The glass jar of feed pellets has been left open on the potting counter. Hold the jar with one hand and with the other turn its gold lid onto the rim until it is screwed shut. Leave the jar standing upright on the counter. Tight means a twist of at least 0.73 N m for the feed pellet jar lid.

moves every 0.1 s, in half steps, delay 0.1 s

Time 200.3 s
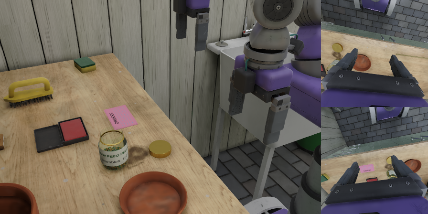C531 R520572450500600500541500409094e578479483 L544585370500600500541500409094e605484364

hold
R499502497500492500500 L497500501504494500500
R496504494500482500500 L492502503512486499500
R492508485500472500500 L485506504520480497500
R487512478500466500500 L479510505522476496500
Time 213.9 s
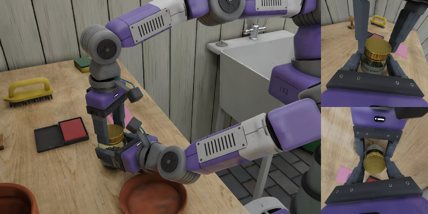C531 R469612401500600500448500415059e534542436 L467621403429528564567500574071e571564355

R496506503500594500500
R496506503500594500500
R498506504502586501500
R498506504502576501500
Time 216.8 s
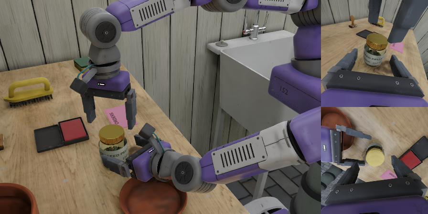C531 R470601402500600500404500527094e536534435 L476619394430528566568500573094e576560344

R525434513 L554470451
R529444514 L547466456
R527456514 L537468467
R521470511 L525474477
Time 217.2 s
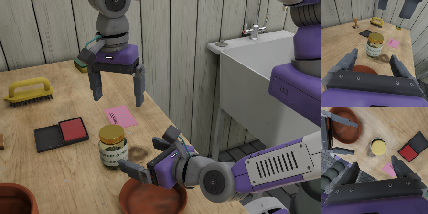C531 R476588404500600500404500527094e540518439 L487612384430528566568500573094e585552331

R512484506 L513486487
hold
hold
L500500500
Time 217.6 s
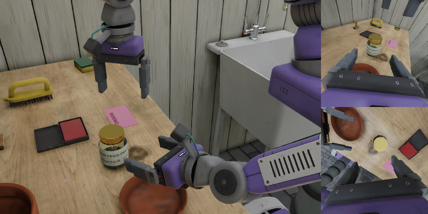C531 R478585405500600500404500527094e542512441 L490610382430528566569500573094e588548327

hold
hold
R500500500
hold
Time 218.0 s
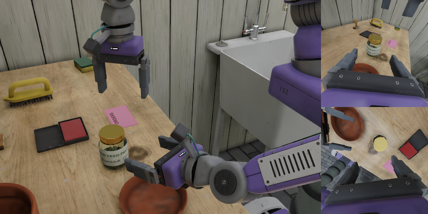C531 R478585405500600500404500528094e542513441 L490610382430528566569499573094e588548327

hold
hold
hold
hold
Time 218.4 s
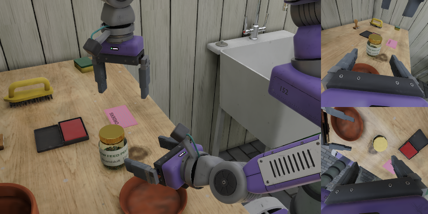C531 R478585405500600500404500528094e542513441 L490610382430528566569499573094e588548327

hold
hold
hold
hold
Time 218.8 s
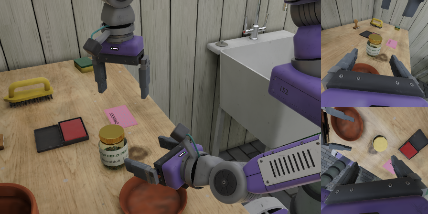C531 R478585405500600500404500528094e542513441 L490610382430528566569499573094e588548327

done
